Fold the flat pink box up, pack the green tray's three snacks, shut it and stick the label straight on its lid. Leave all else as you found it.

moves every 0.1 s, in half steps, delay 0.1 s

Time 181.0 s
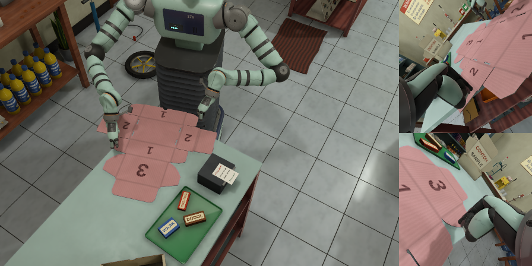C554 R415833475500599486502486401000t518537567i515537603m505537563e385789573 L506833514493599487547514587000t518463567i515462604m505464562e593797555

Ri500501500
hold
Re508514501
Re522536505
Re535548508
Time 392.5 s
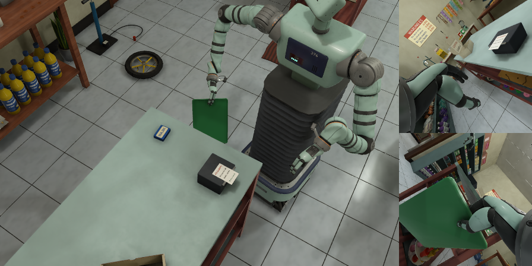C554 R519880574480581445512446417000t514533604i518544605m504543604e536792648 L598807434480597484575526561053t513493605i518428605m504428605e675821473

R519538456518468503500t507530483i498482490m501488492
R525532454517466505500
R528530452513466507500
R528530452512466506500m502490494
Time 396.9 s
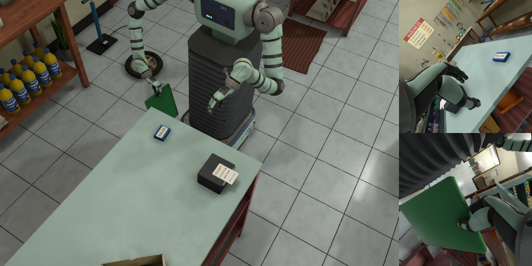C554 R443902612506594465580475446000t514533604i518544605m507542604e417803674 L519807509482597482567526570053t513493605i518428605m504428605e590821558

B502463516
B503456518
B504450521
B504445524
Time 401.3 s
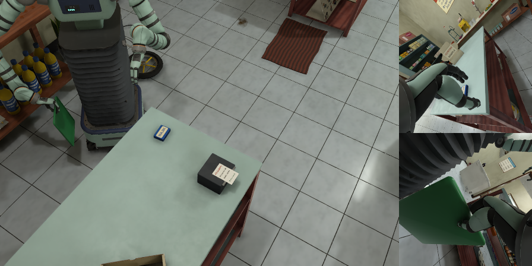C554 R307902579528593478596474511000t513534604i519543605m506544605e248803609 L431807551499597474506526597053t513493605i518428605m504428605e455821634

hold
Ri497484492m500490495
Rm501492496 L494502505500502500500t500499499i500504500m500503500
Rm502493497 L464522519504512499500t500493499i500505500m500505500
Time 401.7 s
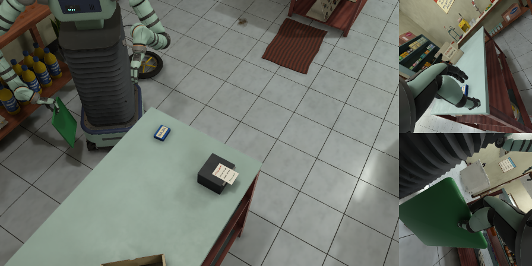C554 R307902579528593478596474511000t513534604i518544605m501544605e248803609 L431807551499597474506526596052t513493605i518429605m504428605e454821634

Ri498481490m503494497 L437540536512522498500t500496500i500505500
Ri498480489m502492496 L427548541512526498500t500495500i500505500m500505500
Rm501490495 L428554538512526498500t500496500i500504500m500505500
Ri498482490m501489494 L436562529512526498500t500495500m500502500
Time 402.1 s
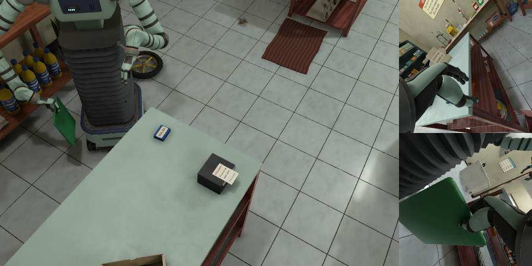C554 R307902579528593478596474511000t512534604i518544605m502545605e248803609 L416818559497598483524517596040t513487604i518435605m504434605e451824639

L444574517509526498500t501484497i500510498m500505499
Rm502491495 L458584506506524498500t500498500i500502500m500501500e482514525
L471588495506522498500t500490498i500507499m500505499e485510520
L475592492506522498500t499507501i500495501m500499500e490506510
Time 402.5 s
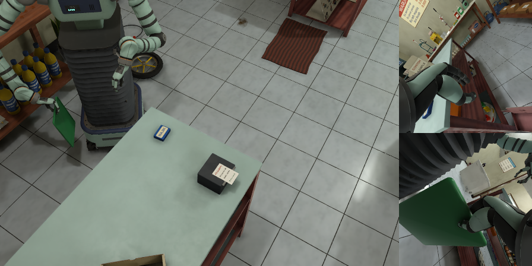C554 R307902579528593478596474511000t512534604i518544605m502544605e248803609 L406837560497599490542511590027t514479604i518441605m504438605e447827645

L476592489504522499500e493502503
L477592488503522497500e492502496
L478590489503522497500i500498500e491502489
L478592489503522497500
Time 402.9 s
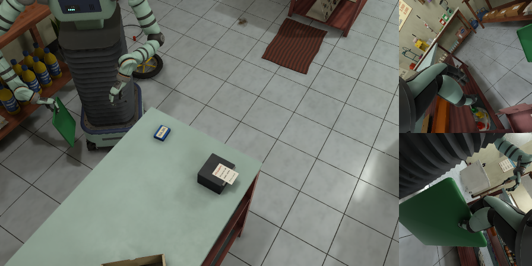C554 R307902579528593478596474511000t512534604i518544605m501544605e248803609 L400859558497600494557507582035t513484604i518437605m504437605e445828644

L477592488505522496500
L476592489505522496500
L476590489504522499500
L476590489504520499500
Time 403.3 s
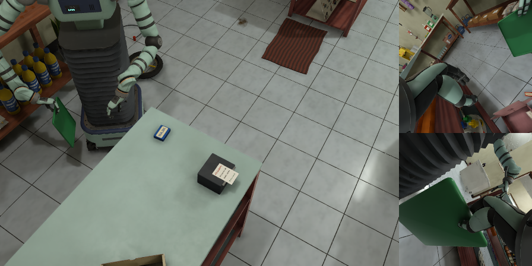C554 R307902579528593478596474511000t512534604i518544605m501544605e248803609 L394880555499600498570502571035t513485604i518437605m504437605e442827637

L480582491503518497500
L489546496500512497500
L497510500
hold
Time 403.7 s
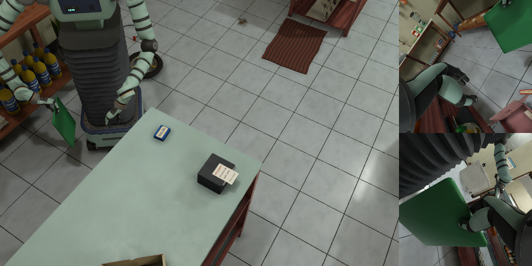C554 R307902579528593478596474511000t512534604i518544605m501544605e248803609 L391892553500600500577500564035t513485604i518437605m504437605e438827631

hold
Rt504529484m503490495
R501502502 L501504502
R500514503m502489494e500518500 L501516502501500502500e502516496
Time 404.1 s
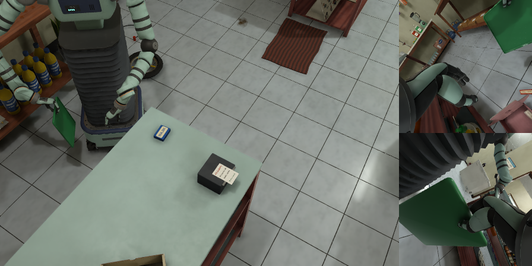C554 R307902579528593478596474511000t512534604i518544605m505545605e248803609 L391893553500600500577500564035t513485604i518437605m504437605e438827631

R501524504i498482490m500487492e494530499 L500526503e509530495
R503532503m498485491e490538498 L500534503e513542494
R500538500500500500500e495544497 L501540502500500500500e515544493
R500546503i498483491m501488493e497550497 L501548502e511546491
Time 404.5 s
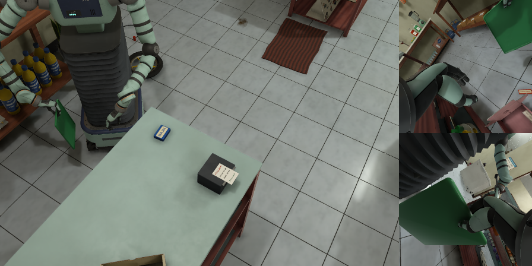C554 R306912580528594478596474511000t512534604i518543605m504545605e247812609 L391903554500600501577500564035t513485604i518437605m504437605e440835630

R501544504500500500500e497548497 L501546502500500500500e509546492
R501540502m500487492e496546495 L500542503e511546494
R501538502e493544495 L501538504e512546493
R501534502500500500500e492540493 L503534503e513546494
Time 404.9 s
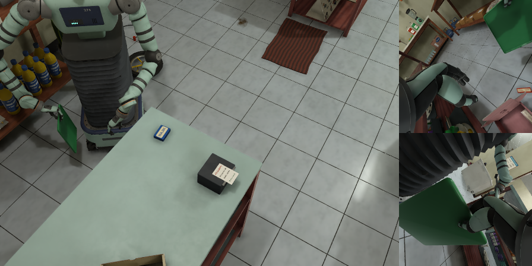C554 R307922580528594478596474511000t512534604i517544605m502544605e246822608 L391912554500600501577499564035t513485604i518437605m504437605e443845629

R500534503t505529484i498482490m502490495e492540493 L501536502e511546494
R498534501e492540493 L501536502e509548492
R501536502e492542493 L501536502e511548494
R501542507503500500500t506530483i498480489e493546495 L501536502e511550494
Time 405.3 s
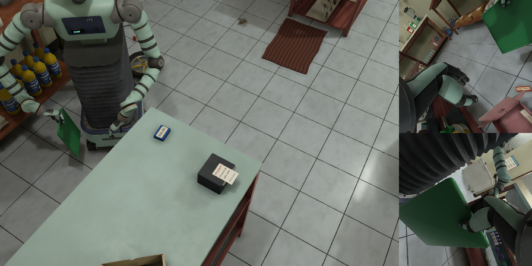C554 R306929579528594478596474511000t509535603i518544605m502545605e244830607 L392921555500600501577499564035t513485604i518437605m504437605e446856628

R501546507e495548494 L500534500500500500500e512550493
R499550508e497550493 L500536500e511550491
R502548509e498550494 L500534500e512550493
R502548509e496550495 L500534500e512550493
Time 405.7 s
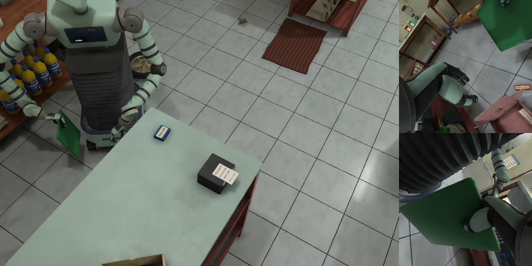C554 R307936579528594479596473510000t506535603i517544605m502545605e241839605 L391930554500600501576499564035t513485604i518437605m504437605e448867627

R501496502500500500500e497502497 L501496502e502506499
R502498499 Le497488500
L498492504
hold
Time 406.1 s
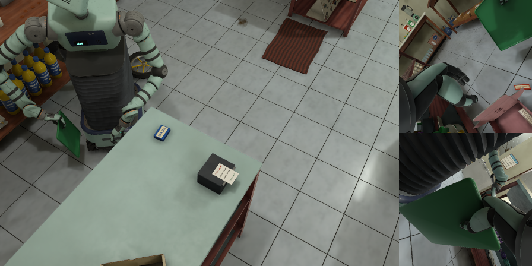C554 R307936579529594480596473509000t506535603i517542604m502546606e241839605 L391929554500600501577499564035t513485604i518437605m504437605e449867627

Ri499482490m502487493
hold
R508496488i499484491m502485492
R520496471
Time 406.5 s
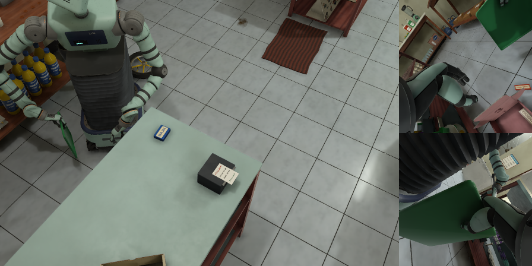C554 R307936578529594479596473510000t506535603i517542604m503547606e241839604 L391929554500600501577499564035t513485604i518437605m504437605e449867627

R527496463
R530496460
R528496459
R527498460
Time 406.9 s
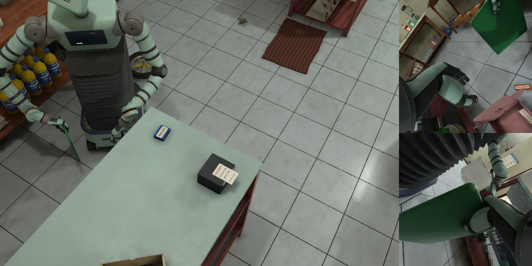C554 R313936569529594479596473510000t506535603i517541604m506547606e246841597 L391929554500600501577499564035t513485604i518437605m504437605e449867627

R520496474t512529484i499486492m499484491
R508496491
hold
hold
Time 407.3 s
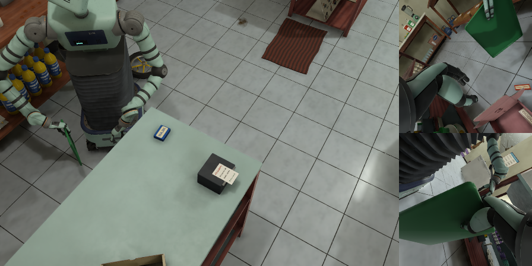C554 R316936565529594479596473510000t506535603i517541604m503547606e248841594 L391929554500600501577499564035t513485604i518437605m504437605e449867627

hold
R500506503 L500506503e504504492
R499522506503500500500e499526496 L501524504503500500500e513518487
R499538506e494542492 L501540504e517538483
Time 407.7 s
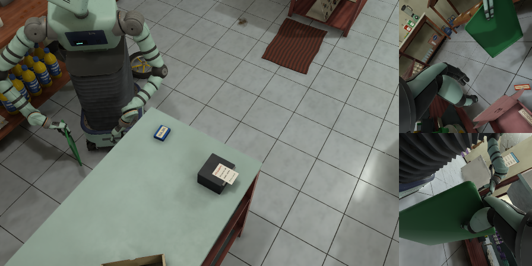C554 R316940566528594481596473509000t506535603i517541604m502547606e248844594 L391934555500600502576498564035t513485604i518437605m504437605e450869626

R500548503e492552493 L500550503e520548484
R500550503e493554495 L501552502e519550485
R500542503e492550493 L500544503e517548486
R500534503t513529484m502485491e490544490 L500536503e516548487
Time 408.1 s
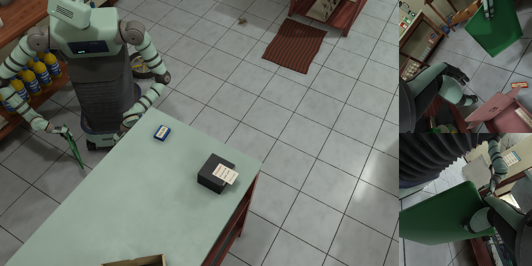C554 R316950566528594481596473509000t506535603i517541604m502547606e246856593 L391944555500600503576498564035t513485604i518437605m504437605e454880623

R500532500e490542490 L501532502e516548487
R500530500e488542489 L502530499e516548487
R502526499e487538490 L500526497e517548486
R502514496497500500500e483530488 L502516496e519546485
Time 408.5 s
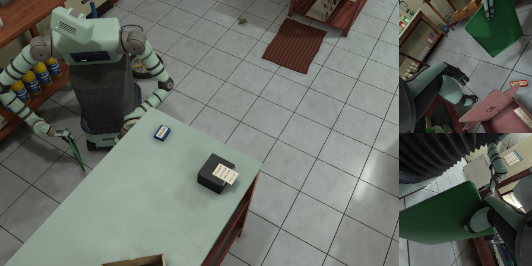C554 R316958566528594481596473509000t506535603i517541604m503547606e243864591 L391952555500600502577498564035t513485604i518437605m504437605e458891621

R501500494e489516493 L500500497497500500500e516524487
Rt514529484i499486493m501484491e497504497
R501494502499500498500 L501494502
hold
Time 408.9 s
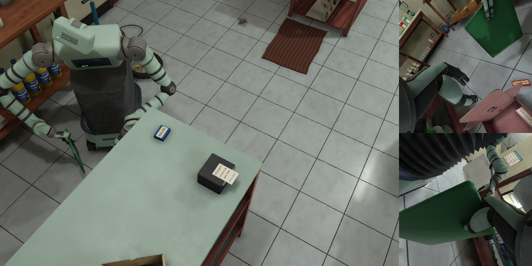C554 R316958565529594479596473510000t507535603i518542604m505547606e241866590 L392951554500600501576499564035t513485604i518437605m504437605e460894620

Rt513530483m500483489
R501502502 L498500501
R511518501499506496500
R521536501500514490500m501484490
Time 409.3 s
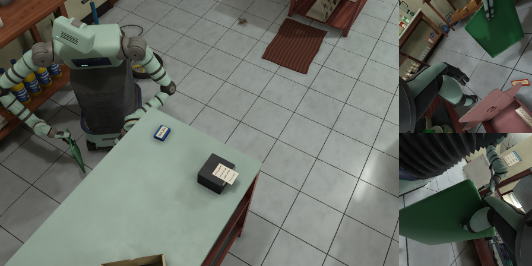C554 R317960565530593479595471508000t507535603i518542605m503546606e242869592 L391952554500600501576499564035t513485604i518437605m504437605e460894620

R525544503498518488500
R527544501498518488500
R527544501498516488500
R525546503498516488500
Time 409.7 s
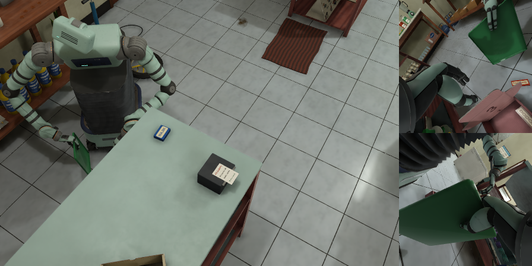C554 R323971564536590474593462496000t507535603i518542605m503546606e250882601 L391952554500600501576499564035t513485604i518437605m504437605e460894620

R525544503498516488500
R527544501498516488500
R527544501498518491500
R527544501498518491500
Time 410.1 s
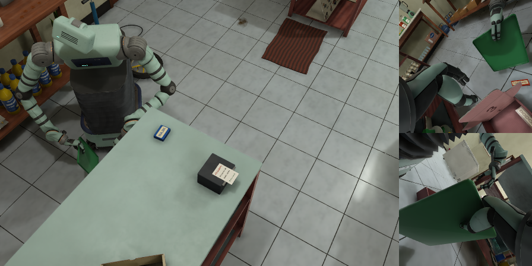C554 R329982564540586469588454485000t507535603i518542605m503546606e263893607 L391952554500600501576499564035t513485604i518437605m504437605e460894620

R527546501498516488500
R524542501500516490500
R514522501499510496500
R504504502
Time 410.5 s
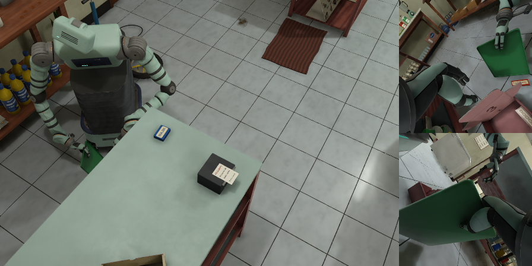C554 R334990564542583464582448476000t507535603i518542605m503546606e277900608 L391952554500600501576499564035t513485604i518437605m504437605e460894620

R500498503500500500500
hold
hold
hold
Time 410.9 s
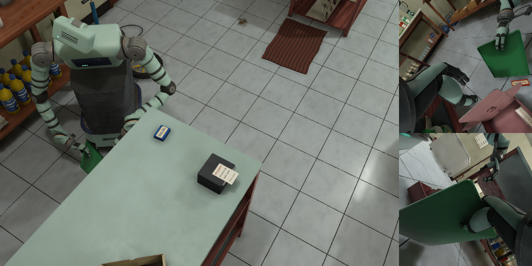C554 R334991564542583464582448476000t507535603i518542605m503546606e277900608 L391952554500600501576499564035t513485604i518437605m504437605e460894620

hold
R500494500
hold
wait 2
R501504502500496500500
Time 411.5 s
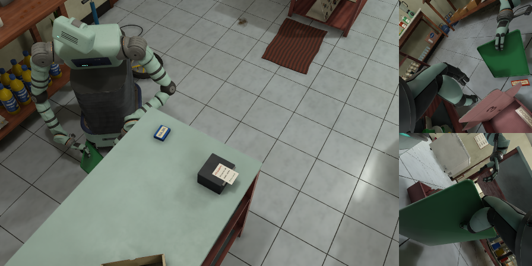C554 R334990564542583464582448476000t507535603i518542605m503546606e277900608 L391952554500600501576499564035t513485604i518437605m504437605e460894620

R503512503500492500500
R504512502497492500500
R503512503497492500500
R503514503500490500500
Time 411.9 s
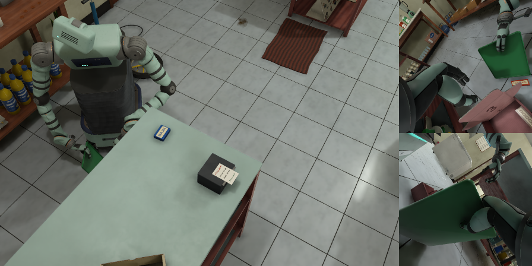C554 R335993565544583465583448481000t507535603i518542605m503546606e283901604 L391952554500600501576499564035t513485604i518437605m504437605e460894620

R504512502498492501500
R501504502498496501500
R498498501500498500500
hold
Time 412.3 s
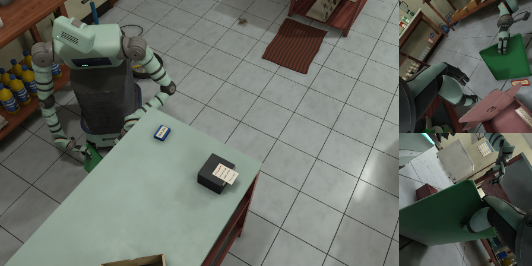C554 R335996565546583467584448486000t507535603i518542605m503546606e289902600 L391952554500600501577499564035t513485604i518437605m504437605e460894620

hold
R507498502500500503500
R511500501501500507500
R511502501501500507500
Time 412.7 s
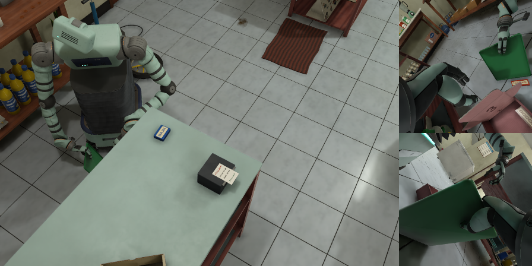C554 R336996565545583467585449486000t507535603i518542605m503546606e287902601 L391952555500600501577499564035t513485604i518437605m504437605e460894620

R511504501501500507500 L500498500
Rt510529484i498482489m501487493
hold
hold
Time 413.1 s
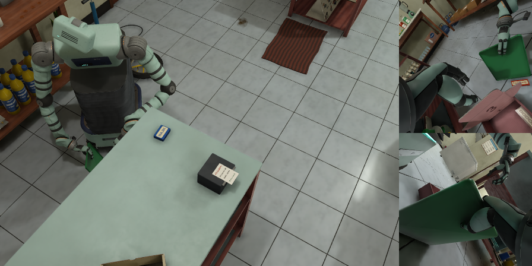C554 R337996565542585468586452485000t505536603i518542604m501547606e285902602 L391952555500600501577499564035t513485604i518437605m504437605e460894620

hold
L508528491
L516562482498498501500
L518572481
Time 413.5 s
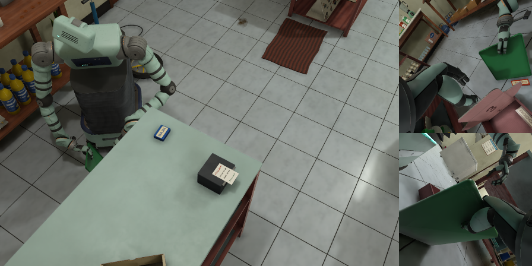C554 R337996565542585468586452485000t505536602i517542604m501547606e285902602 L393957553500600501576499565035t513485604i518437605m504437605e459894618

L517572483
L511574488
L503572495
L502554499497498500500
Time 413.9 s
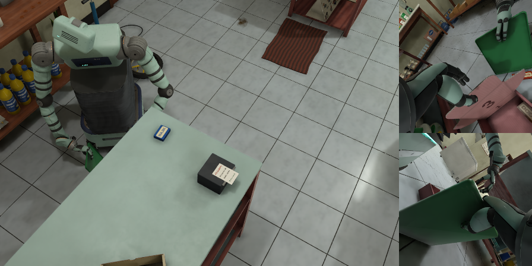C554 R337996565542585468586452485000t505536602i517542604m501547606e285902602 L396974550499600501576500565035t513485604i518437605m504437605e454896613

L500538500
L500528500
L500524500t500497500i500502500m500502500
L500514500t500495500i500505500m500504500
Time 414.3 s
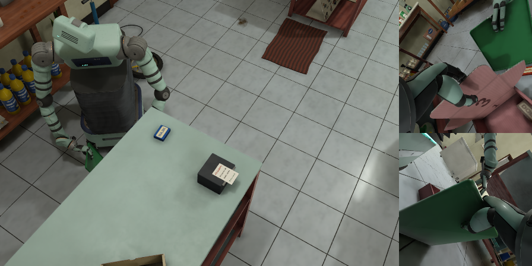C554 R337996565542585468586452486000t505536602i517542604m501547606e285902602 L396984550499600500576501566035t513484604i518437605m504437605e450897610

L500504500t500495500
Lt500496500i500504500m500504500
Lt500496500i500504500m499504500
L498498501t500496500i500504500m499504500
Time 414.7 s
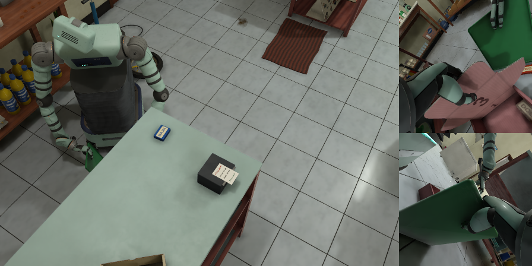C554 R337996565542585468586452486000t505536602i517542604m501547606e285902602 L396985550499600500576501566025t513479604i518442605m504441605e450897610

Lt500496500i500504500m500504500
Lt500496500i500504500m500504500
Lt500496500i500505500m500504500
Lt500496500i500505500m500504500
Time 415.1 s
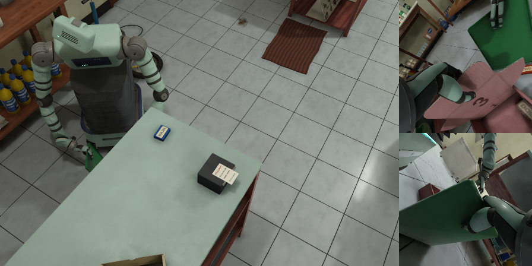C554 R337996565542585468586452486000t505536602i517542604m501547606e285902602 L396985550499600500575501566016t513475604i518447605m503446605e450897610

Lt500496500i500505500m500504500
Lt500496500i500505500m500504500
Lt500496500i500505500m500504500
Lt500496500i500505500m500504500
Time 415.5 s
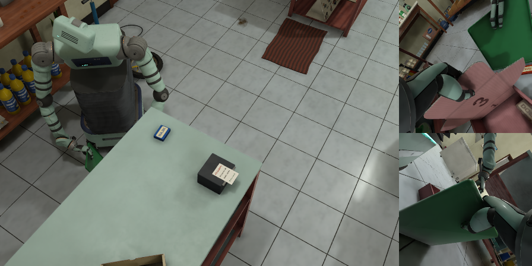C554 R337996565542585468586452486000t505536602i517542604m501547606e285902602 L396985550499600500575501566006t513470604i518452606m503451605e450897610

Lt500496500i500505500m500504500
Lt500496500i500502500m500504500
Lt499500500i500501499m500504500
L501496502t500494497i499507497m500501499
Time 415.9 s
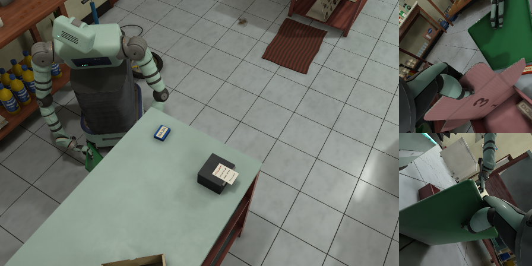C554 R337996565542585468586452486000t505536602i517542604m501547606e285902602 L396985550499600500575501566000t513468605i518456606m503455605e450897610

R504504499 L501482502t501486494i499509496m500502498
R504502499 L500468500t502479491i499511495m500503497
L497462500i499509496
L497462503500502500500
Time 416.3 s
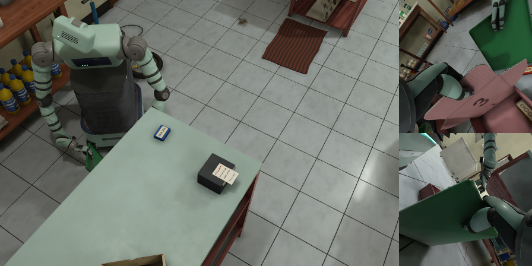C554 R337996565542585468586452485000t505535602i517542604m501547606e285902602 L396981550500600500575500566000t512469604i518459605m503456604e452897612

L492462506500508500500t503481492
L487466513502512499500m501505498
L481476518503518500500
L476486522501522502500
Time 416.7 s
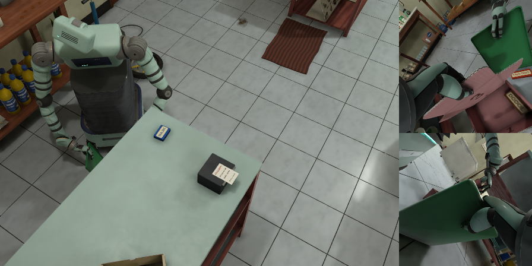C554 R337996565542585468586452486000t505535602i517542604m501547606e285902602 L394974552500600500580500560000t512467604i517457606m503456604e456895612

L473492524500524500500
L475492526500524500500
L473492524500524500500
L473492524500524500500
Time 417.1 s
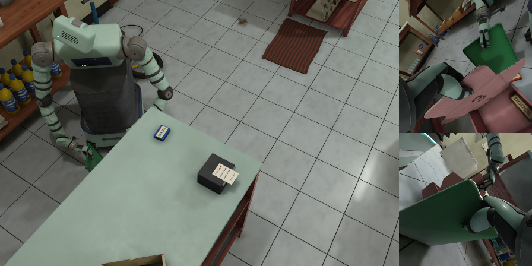C554 R337996565542585468586452485000t505535602i517542604m501547606e285902602 L387972558500600500591500543000t512467604i517457606m504456604e456893609

L473492524500524500500
L475492526500526500500
L475492526503526500500
L473490524503524500500
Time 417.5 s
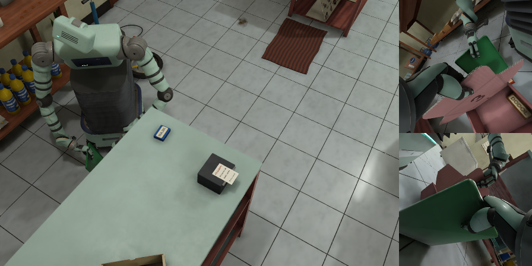C554 R337996565542585468586452485000t505535602i517542604m501547606e285902602 L382971562500600500596500526000t512467604i517457606m504456604e456892604

L473490524500524500500
L475492523500522500500
L486494514500514500500
hold
